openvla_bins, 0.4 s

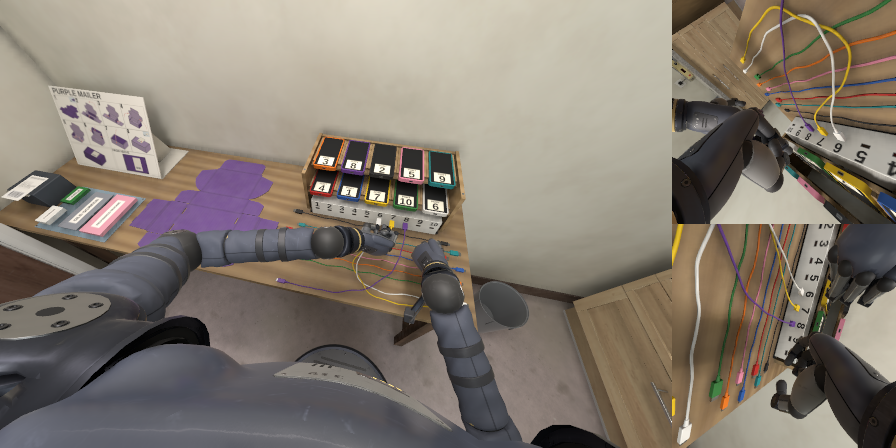R 284 103 627, 72 12 68, -48 -61 63, 13, tips 17 27 107, 17 67 108, 6 43 74, -10 40 66, -21 39 60. L 138 9 644, 49 -58 65, -67 -73 -14, 0, tips 21 -44 80, 18 -48 125, 6 -44 75, -10 -40 66, -22 -39 60. Base. Head 14 55. Camera 667, 0 -57 -82

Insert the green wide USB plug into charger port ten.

141 142 127 137 141 183 35 128 128 128 128 128 128 128 128 128 128 128 128 128 128 128 128 128 128 128 128 128 0 128 128 128 128 128 128 128 128 128 128 128 128 128 128 128 128 128 128 128 128
